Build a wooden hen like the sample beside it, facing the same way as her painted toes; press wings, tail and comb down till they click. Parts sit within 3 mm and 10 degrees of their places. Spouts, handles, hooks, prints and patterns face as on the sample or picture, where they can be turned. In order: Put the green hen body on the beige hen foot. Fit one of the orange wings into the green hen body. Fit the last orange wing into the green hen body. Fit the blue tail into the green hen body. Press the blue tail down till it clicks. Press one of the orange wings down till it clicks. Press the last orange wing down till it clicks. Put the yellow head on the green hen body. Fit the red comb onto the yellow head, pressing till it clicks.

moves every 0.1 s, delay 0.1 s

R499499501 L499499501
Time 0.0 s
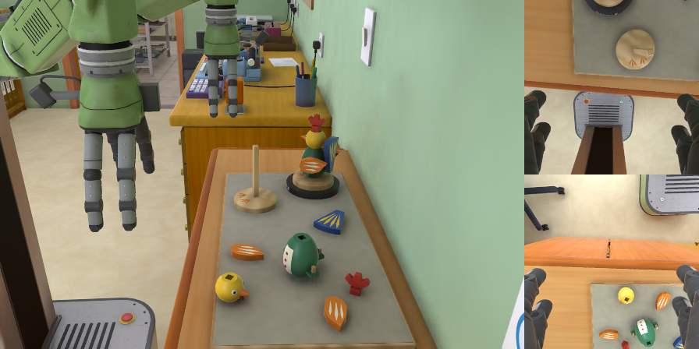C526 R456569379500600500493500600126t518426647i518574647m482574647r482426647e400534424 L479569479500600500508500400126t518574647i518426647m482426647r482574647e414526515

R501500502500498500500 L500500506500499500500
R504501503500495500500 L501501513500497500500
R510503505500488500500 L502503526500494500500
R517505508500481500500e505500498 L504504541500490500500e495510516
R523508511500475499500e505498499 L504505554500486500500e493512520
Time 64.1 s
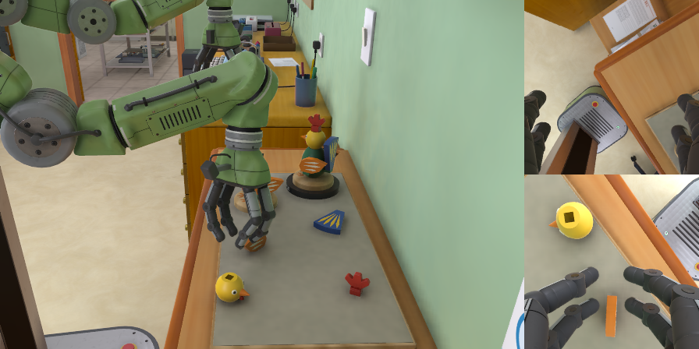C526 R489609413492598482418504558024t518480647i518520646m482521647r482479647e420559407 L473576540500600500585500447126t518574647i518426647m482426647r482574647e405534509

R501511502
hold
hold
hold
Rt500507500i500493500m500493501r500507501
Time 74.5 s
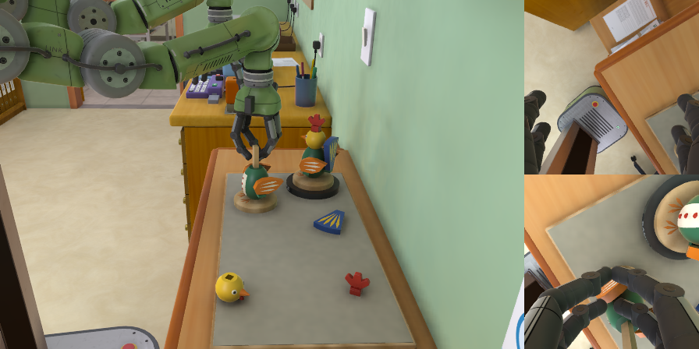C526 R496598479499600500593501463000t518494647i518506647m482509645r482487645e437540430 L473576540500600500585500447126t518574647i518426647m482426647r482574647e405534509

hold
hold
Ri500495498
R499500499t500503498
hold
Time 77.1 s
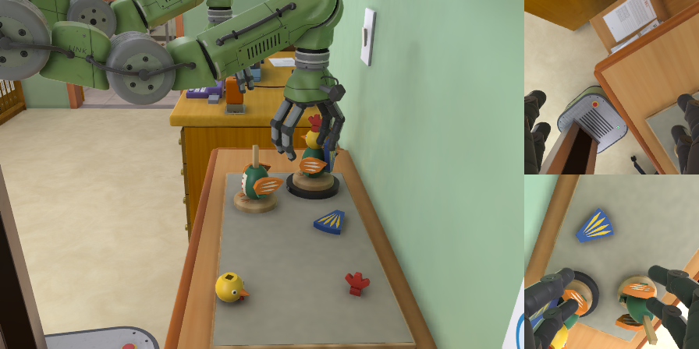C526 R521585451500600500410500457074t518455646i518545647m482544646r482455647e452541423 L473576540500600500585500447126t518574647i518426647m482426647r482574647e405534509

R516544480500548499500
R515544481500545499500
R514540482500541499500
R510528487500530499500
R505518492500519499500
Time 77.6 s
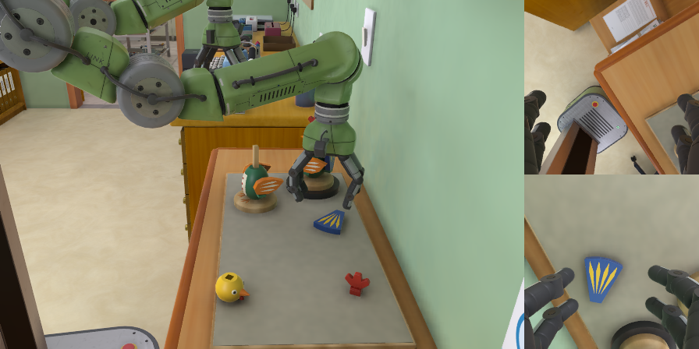C526 R530606441499600499407499536073t518455646i518545647m482544646r482455647e456548419 L473576540500600500585500447126t518574647i518426647m482426647r482574647e405534509

R502508497500509499500
R500502499500503499500
hold
hold
hold
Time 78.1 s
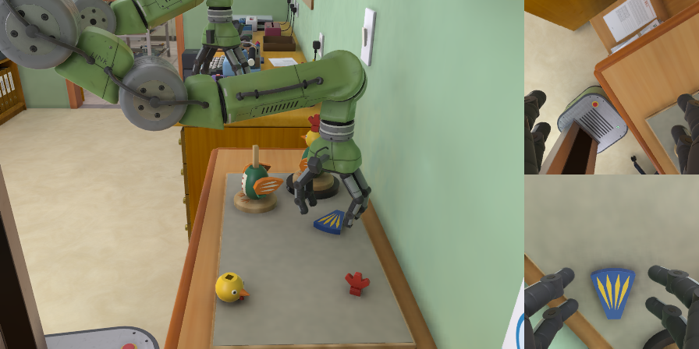C526 R531611440500600500415500552073t518455646i518545647m482544646r482455647e457549418 L473576540500600500585500447126t518574647i518426647m482426647r482574647e405534509

hold
R498499499
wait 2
R499498500
hold
R499500500t500503500i500497500m500497500r500503500
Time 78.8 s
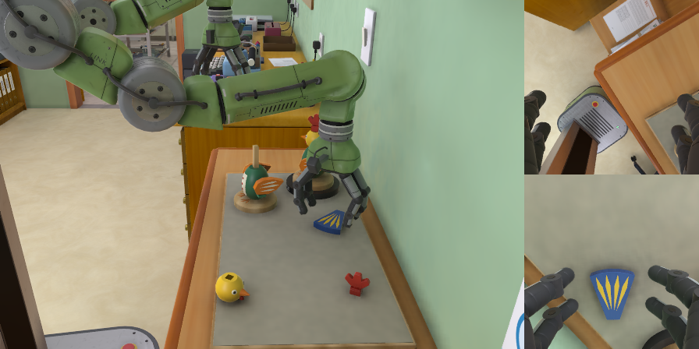C526 R531611440500600500415500552073t518455646i518545647m482544646r482455647e457549418 L473576540500600500585500447126t518574647i518426647m482426647r482574647e405534509

R499503500t500505500i500495500m500495500r500505500
R499506500t500505500
R499510500t500505500i500495500m500495500r500505500
R499514499t500502500
R499514499501500500500t500509499i500486498m500486498r500514498
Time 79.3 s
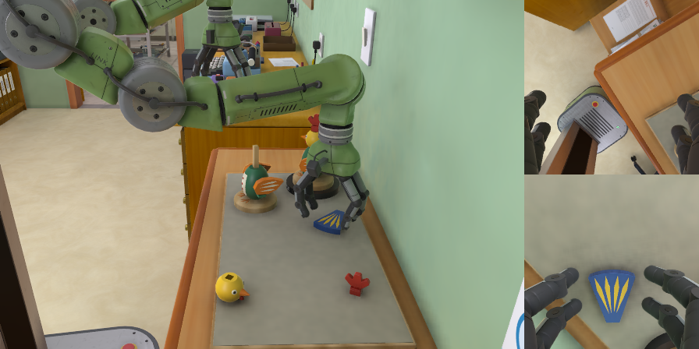C526 R531613440500600500415500552064t518461646i518540647m482540646r482460647e457549418 L473576540500600500585500447126t518574647i518426647m482426647r482574647e405534509

R499509499t500502500i500497500m500497500r500503500
R499504500t500510499i500487498m500487498r500513498
Rt500497501i500505501m500505501r500495501
Rm500505501
hold
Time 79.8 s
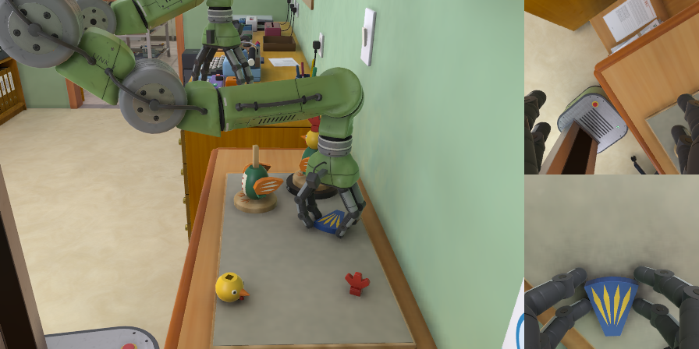C526 R531618440500600500415500552045t518469646i518529646m482529645r482470646e457550418 L473576540500600500585500447126t518574647i518426647m482426647r482574647e405534509

R499499499
Rt500512500i500492500m500492501r500508501
Rm500492501r500508501
Ri500491500m500492500r500508500
Ri500493500m500491500r500509500
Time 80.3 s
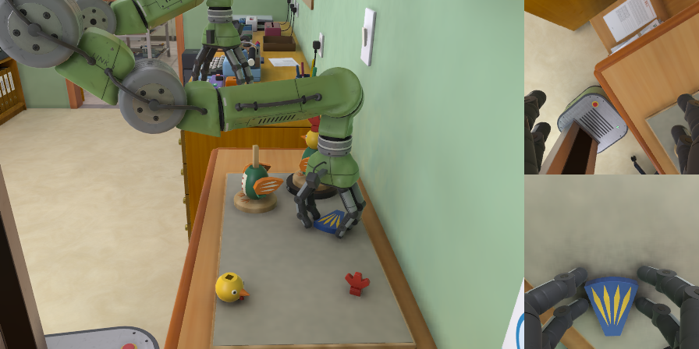C526 R531618440500600500415500552043t518472647i518531647m482531648r482469648e457550418 L473576540500600500585500447126t518574647i518426647m482426647r482574647e405534509

Rm500491499r500509499
Rm500490499r500510499
hold
Rm500491498r500509498
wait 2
R499498499
R498496499499499499500
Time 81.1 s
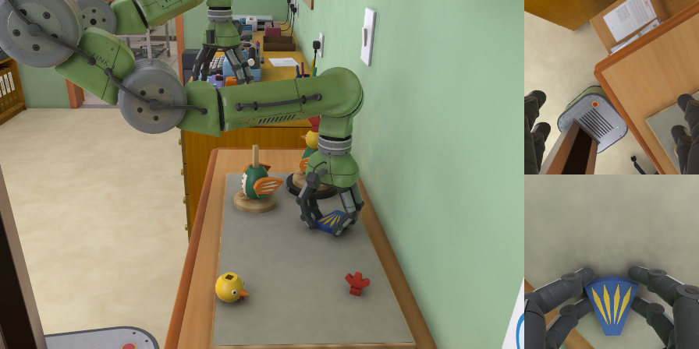C526 R531618440500600500415500552033t518476647i518524647m482527648r482472648e457550418 L473576540500600500585500447126t518574647i518426647m482426647r482574647e405534509

R496492499497496496500
R493489499495491492500
R487488497491483487500
R483487496486477483500
R480487495481474481500
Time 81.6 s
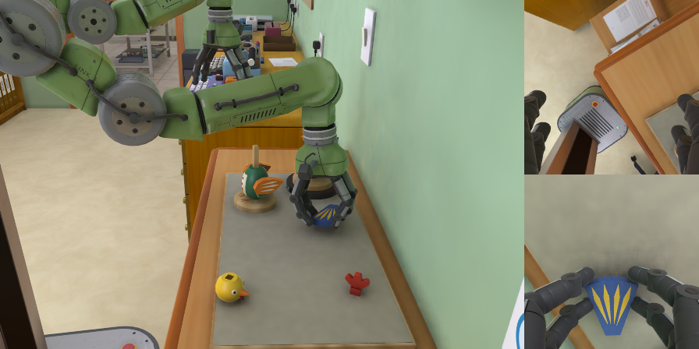C526 R528613439515599492408517536033t518476647i518524647m482527648r482472648e448555418 L473576540500600500585500447126t518574647i518426647m482426647r482574647e405534509

R480487494478472480500
R479488494474472481500
R480488494472474482500
R480488494470476484500
R480490494468477485500
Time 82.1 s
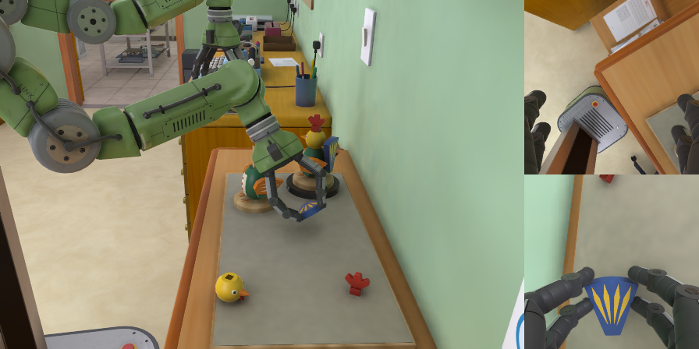C526 R520607436550582472414548484033t518476647i518524647m482527648r482472648e423564414 L473576540500600500585500447126t518574647i518426647m482426647r482574647e405534509

R480492494465480486500
R481495494464482486500
R481498494462485487500
R481503493461487488500
R482506494462490489500
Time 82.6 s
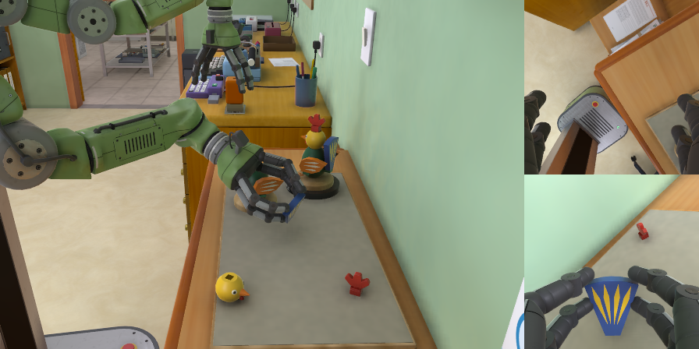C526 R510602432580538455442534426033t518476647i518524647m482527648r482472648e408568405 L473576540500600500585500447126t518574647i518426647m482426647r482574647e406534509

R483509494465493490500
R487511496473497492500
R492511497481499495500
R496508498490500497500
R498505498496500499500
